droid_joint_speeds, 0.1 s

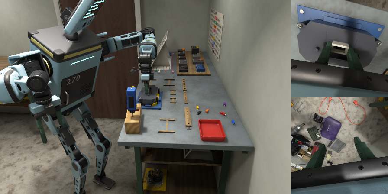R joints 125 84 -92 131 -83 96 -123, 352 -376 144, 1 0 -100, 17 99 0, 70. L joints 131 56 -114 124 -88 76 -88, 412 254 71, 0 0 -100, -45 90 0, 37. Torso joints 423. Base. Camera 1135 -778 650, -52 73 -44, 83 56 -4

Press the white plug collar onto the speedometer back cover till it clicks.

[0.00, 0.00, 0.00, 0.00, 0.00, 0.00, 0.00, 0.36, 0.00, 0.00, 0.00, 0.00, 0.00, 0.00, 0.00, 0.56, 0.000, 0.000, 0.000, 0.00]
